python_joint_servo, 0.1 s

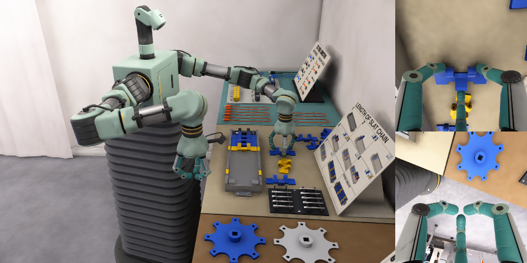R joints 122 79 -110 109 -123 122 -106, 387 -461 213, 0 0 -100, 6 -100 0, 12, tips 0 -14 132, 12 7 132, -12 7 133. L joints 76 20 -84 67 -135 104 57, 596 127 13, 0 0 -100, 74 67 0, 67, tips 0 41 147, 36 -21 146, -35 -21 146. Torso joints 395. Base. Camera 698 -1261 807, -31 84 -45, 94 33 -4
right.servo_j([2.128, 1.374, -1.925, 1.901, -2.145, 2.129, -1.849])
right.gripper.move(0.012)
right.move_thumb(0.000, -0.014, 0.132)
right.move_index(0.012, 0.007, 0.132)
right.move_middle(-0.012, 0.007, 0.133)
left.servo_j([1.323, 0.346, -1.469, 1.178, -2.360, 1.807, 1.002])
left.gripper.move(0.067)
left.move_thumb(0.000, 0.041, 0.147)
left.move_index(0.036, -0.021, 0.146)
left.move_middle(-0.035, -0.021, 0.146)
torso.move(0.395)
base.move(0.000, 0.000, 0.000)

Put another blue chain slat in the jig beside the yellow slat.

right.move_thumb(0.000, -0.014, 0.133)
right.move_index(0.012, 0.007, 0.133)
left.gripper.move(0.050)
left.move_thumb(0.000, 0.036, 0.147)
left.move_index(0.032, -0.019, 0.146)
left.move_middle(-0.031, -0.018, 0.146)
